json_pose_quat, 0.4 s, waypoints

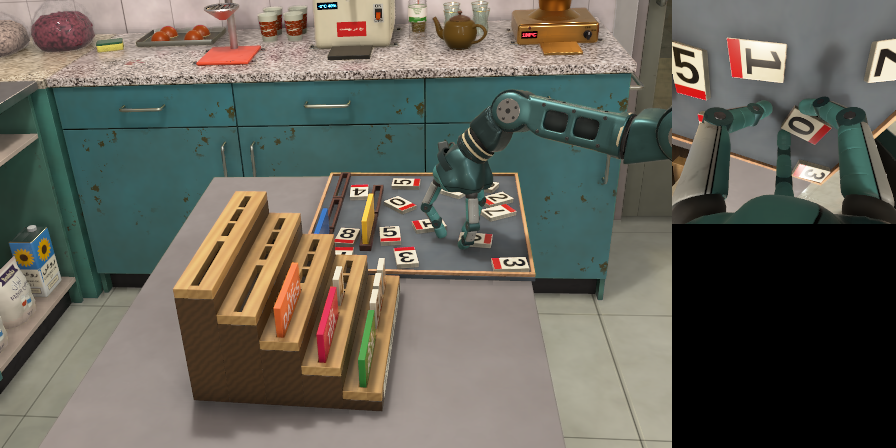R 418 -63 25, 9 1 -100, -99 -8 -9, 39, tips 0 -25 152, 25 15 152, -26 15 152. Base. Camera 179 1066 644, 34 -82 -46, -93 -35 -6
{"arm": {"position": [0.418, -0.063, 0.025], "rotation": [0.032, -0.734, 0.678, -0.029], "gripper": 0.039, "thumb": [0.000, -0.025, 0.152], "index": [0.025, 0.015, 0.152], "middle": [-0.026, 0.015, 0.152]}, "base": [0.000, 0.000, 0.000]}

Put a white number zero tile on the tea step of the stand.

{"arm": {"position": [0.418, -0.063, 0.031], "rotation": [0.032, -0.737, 0.674, -0.030], "gripper": 0.021, "thumb": [0.000, -0.022, 0.151], "index": [0.020, 0.012, 0.150], "middle": [-0.020, 0.012, 0.150]}}
